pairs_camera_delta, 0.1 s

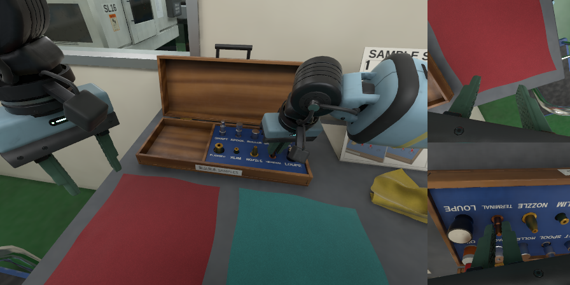R 159 17 466, -2 50 86, -100 3 -4, 11. L -182 47 274, 0 77 64, -68 47 -56, 51. Base. Head -5 40. Camera 373, 0 -77 -64

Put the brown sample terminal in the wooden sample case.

R: position x=+0 y=+2 z=+2 grip=-2 | base forward=+0 left=+0 turn_left=+0.0 | head pan=+0.2 tilt=-0.1
